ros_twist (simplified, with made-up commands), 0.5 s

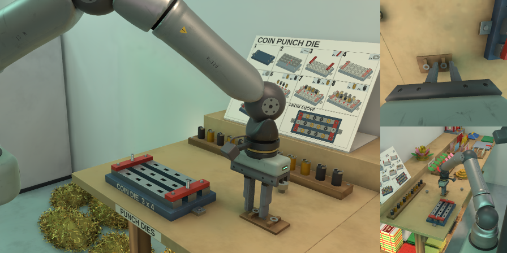R 457 -470 23, 0 0 -100, 0 100 0, 26. Base. Camera -116 -861 405, 67 69 -29, 72 -69 1

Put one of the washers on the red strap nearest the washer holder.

twist: {linear: {x: 0.000, y: 0.000, z: 0.001}, angular: {x: 0.00, y: 0.00, z: 0.00}}
gripper: {position: 0.000}
cmd_vel: {linear: {x: 0.000, y: 0.000}, angular: {z: 0.000}}
